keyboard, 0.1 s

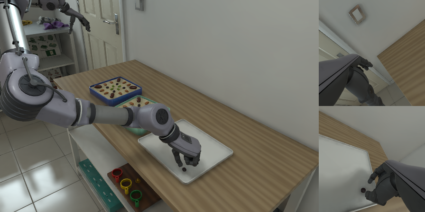R 93 569 591, 0 100 0, 100 0 7, 10, tips 15 29 124, 22 64 126, 5 43 74, -11 40 66, -27 38 60. L -485 364 1506, 0 100 0, -80 0 -60, 96, tips 15 12 123, 26 -105 124, 5 -106 125, -16 -106 122, -40 -102 103. Base. Camera 613, 0 51 86, 100 -1 0

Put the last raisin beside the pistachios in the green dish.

R> f6 w1 x1 index 0 -1 0
